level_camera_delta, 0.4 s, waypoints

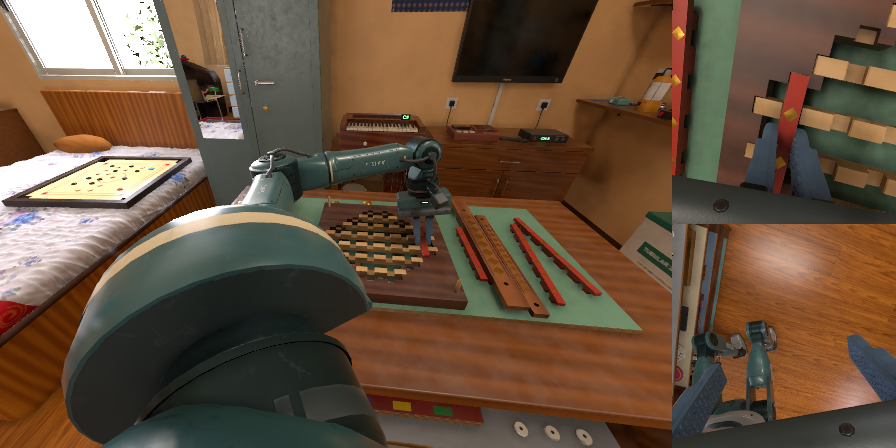R 427 89 -257, 0 100 0, 41 0 -91, 110. L 211 384 486, 15 98 -15, -98 17 12, 13. Base. Head 66 35. Camera 1230, 0 57 82, 100 0 0

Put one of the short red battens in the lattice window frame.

R500500500 L499503500498498505494 B500500500
